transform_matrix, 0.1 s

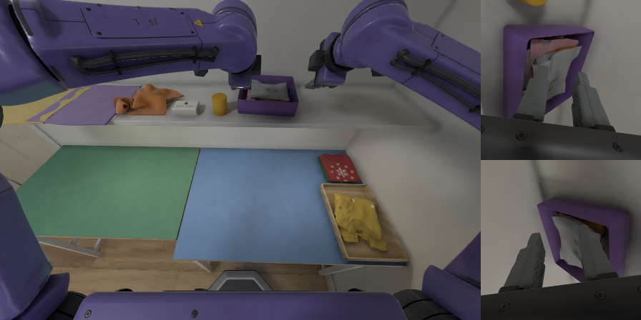R 599 -205 546, 78 -1 -63, -63 8 -78, 40. L 604 -14 538, 77 -13 -62, 62 -3 78, 30. Base. Head 0 50. Camera 127 0 741, 64 0 -77, 0 -100 0
right matrix: -0.057 -0.625 0.778 0.599 -0.996 0.084 -0.006 -0.205 -0.062 -0.776 -0.628 0.546; gripper: 0.040
left matrix: 0.115 0.625 0.772 0.604 0.992 -0.026 -0.126 -0.014 -0.059 0.780 -0.623 0.538; gripper: 0.030
base: 0.000 0.000 0.000
head: 0.000 0.873

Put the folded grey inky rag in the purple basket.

right matrix: -0.057 -0.625 0.778 0.599 -0.996 0.084 -0.006 -0.206 -0.062 -0.776 -0.628 0.546
left matrix: 0.113 0.629 0.769 0.592 0.992 -0.026 -0.125 -0.008 -0.058 0.777 -0.627 0.564
